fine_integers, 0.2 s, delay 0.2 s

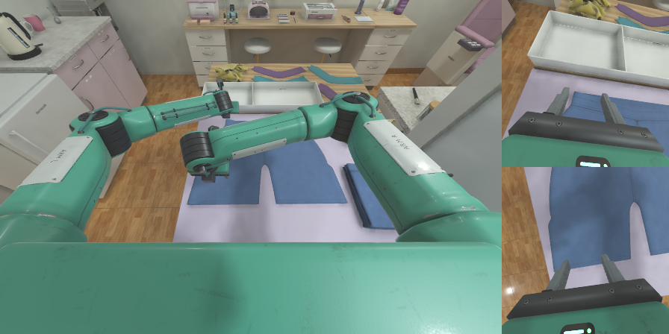R 438 119 973, 28 0 -96, 0 -100 0, 62. L 833 108 923, 70 0 -71, 0 -100 -1, 62. Base. Head 0 56. Camera 128 1 1490, 55 0 -83, 0 -100 0
43783,11867,97309,31054,4,4414,6203,83334,10758,92349,-29038,103,-11903,6203,0,0,0,-6,9806

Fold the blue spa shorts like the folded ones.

42001,18579,92540,30838,74,5874,5303,83561,10742,90679,-29025,94,-11982,5303,-3,2,1,1,9803
